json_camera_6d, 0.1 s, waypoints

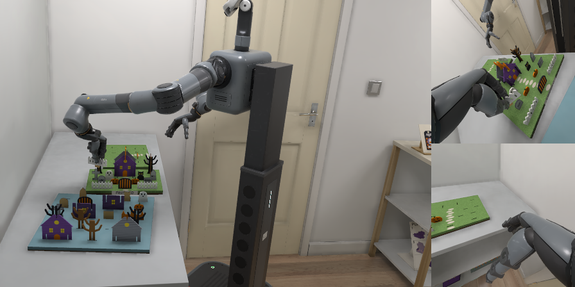R -200 -43 2242, -26 94 -21, -86 -13 49, 96, tips 17 -13 122, 29 106 123, 6 107 125, -18 107 121. L -459 61 1683, -8 93 35, -33 31 -89, 0, tips 17 -40 123, 24 -54 124, 6 -52 124, -14 -42 56. Base. Camera 764, 9 -94 -32
{"right": {"position": [-0.200, -0.043, 2.242], "rotation": [-0.430, -0.306, -0.849, -0.864, -0.134, 0.486], "gripper": 0.096, "thumb": [0.017, -0.013, 0.122], "index": [0.029, 0.106, 0.123], "middle": [0.006, 0.107, 0.125], "ring": [-0.018, 0.107, 0.121]}, "left": {"position": [-0.459, 0.061, 1.683], "rotation": [0.939, 0.188, -0.286, -0.334, 0.311, -0.890], "gripper": 0.000, "thumb": [0.017, -0.040, 0.123], "index": [0.024, -0.054, 0.124], "middle": [0.006, -0.052, 0.124], "ring": [-0.014, -0.042, 0.056]}, "base": [0.000, 0.000, 0.000]}

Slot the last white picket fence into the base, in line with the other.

{"right": {"position": [-0.200, -0.043, 2.241], "rotation": [-0.431, -0.300, -0.851, -0.864, -0.134, 0.485], "gripper": 0.096, "thumb": [0.017, -0.013, 0.122], "index": [0.029, 0.106, 0.124], "middle": [0.006, 0.107, 0.125], "ring": [-0.018, 0.107, 0.121]}, "left": {"position": [-0.480, 0.030, 1.720], "rotation": [0.877, 0.225, -0.425, -0.477, 0.286, -0.831], "gripper": 0.000, "thumb": [0.021, -0.066, 0.110], "index": [0.023, -0.039, 0.118], "middle": [0.006, -0.039, 0.117], "ring": [-0.013, -0.042, 0.056]}, "base": [0.000, 0.000, -0.001]}
